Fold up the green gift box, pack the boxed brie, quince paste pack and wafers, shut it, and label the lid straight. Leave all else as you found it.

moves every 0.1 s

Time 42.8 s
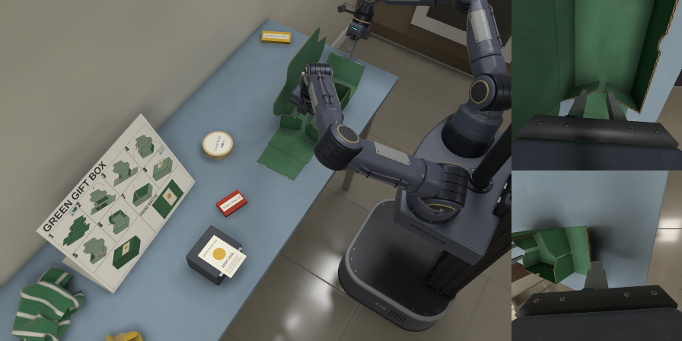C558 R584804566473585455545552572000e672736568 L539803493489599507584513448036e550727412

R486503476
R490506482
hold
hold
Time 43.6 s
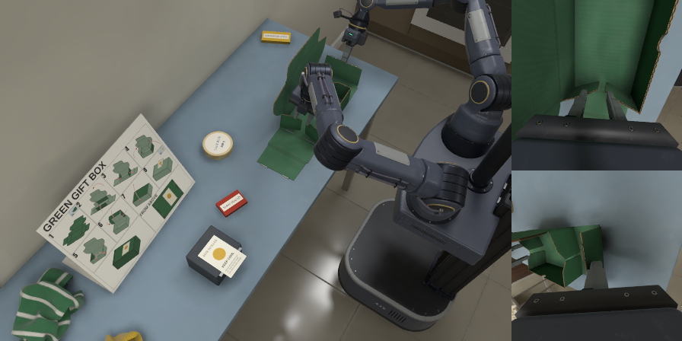C558 R580804559472584454544554572000e670736568 L539803493489599507584513448037e550727412

R493494487498500501540
R493494488499501502540
R492495487501503505540
R490496485503506509540e514494500
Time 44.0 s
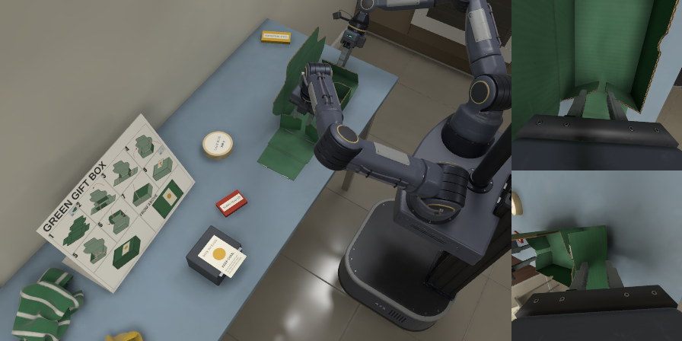C558 R577802554466583455544556570039e670734567 L539803493489599507584513448039e550727412

R488496479504508512540e517492499
R486495475505509513519e513486496 L500510497499499499503
R485496473508509511500e503478491 L500509497
R485497475512509508488e492469485 L500507497499500499506
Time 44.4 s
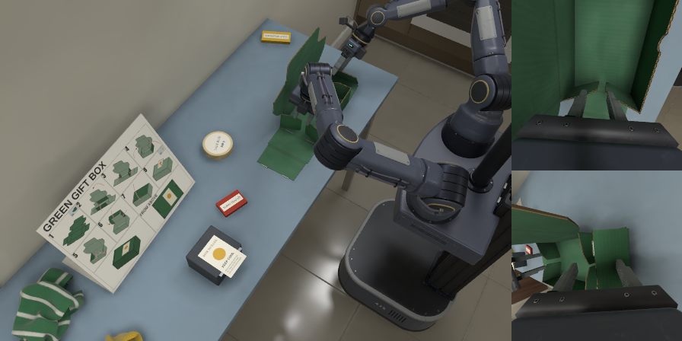C558 R572801546449579466543557570072e675728566 L539803493490599507585512448037e550727412

R487498476515507504500 L500505497
R489497479516505500484 L500504497
R492498484516503497500 L500504496
R494499488517502495483
